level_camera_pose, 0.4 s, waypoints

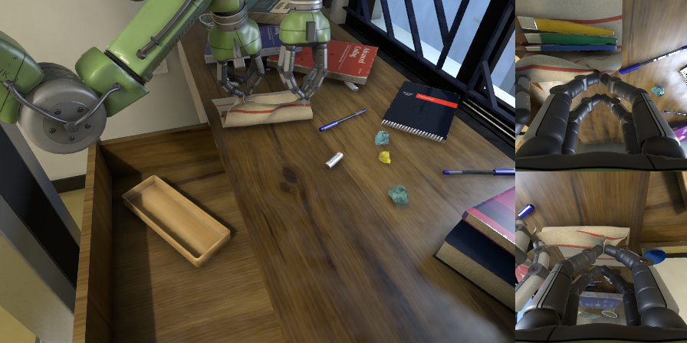R -29 350 631, 11 95 28, -98 16 -15, 0, tips 18 -4 148, 18 12 148, -18 5 148, -18 -7 148. L 92 356 619, 3 98 -20, 99 0 15, 0, tips 18 6 148, 18 -10 148, -18 -6 149, -18 5 149. Base. Camera 1256, 0 69 72, 100 0 0
R493588408511595528402516485000t500500500i500500500m500500500r500500500 L523589405503598480599500515000t500500500i500500500m500500500r500500500 B500500500

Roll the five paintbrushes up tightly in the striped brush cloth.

R495593393511595528402516485000t500507497i500489496m500489495r500511496 L526594392503598478599500515000t500492497i500510496m500512494r500488494
